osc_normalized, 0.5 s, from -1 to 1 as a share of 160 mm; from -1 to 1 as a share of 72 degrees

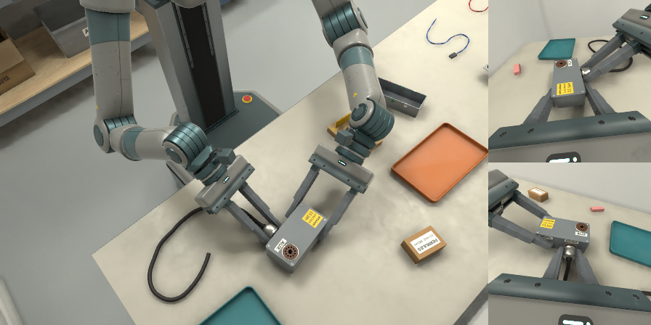R 663 -322 25, 76 16 -63, 21 -98 0, 31. L 709 -252 25, 14 -84 -52, -99 -17 1, 73. Camera 915 -524 787, -46 30 -83, 65 76 -8

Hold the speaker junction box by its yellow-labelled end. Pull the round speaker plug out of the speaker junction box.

[-0.010, 0.012, 0.001, -0.007, -0.001, -0.058, 0.68, -0.005, 0.005, -0.003, 0.000, 0.001, -0.001, 0.02]
